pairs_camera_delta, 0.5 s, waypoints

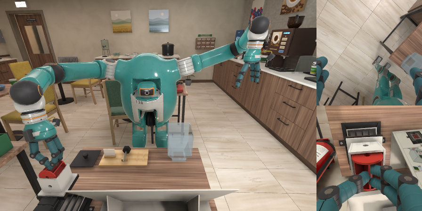R -350 188 496, 13 96 23, 99 -11 -7, 0, tips 0 -7 144, 12 7 146, -12 7 146. L 420 -114 724, 2 91 40, -83 24 -51, 126, tips 0 75 145, 12 -74 147, -12 -74 147. Base. Camera 601, -2 -91 -41

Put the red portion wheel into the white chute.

R: position x=+1 y=+31 z=+14 grip=+1 thumb thumb_x=+0 thumb_y=+3 thumb_z=-1 index index_x=+0 index_y=-2 index_z=-1 middle middle_x=+0 middle_y=-2 middle_z=-1 | L: position x=+0 y=+0 z=+0 | base forward=+0 left=+0 turn_left=+0.0
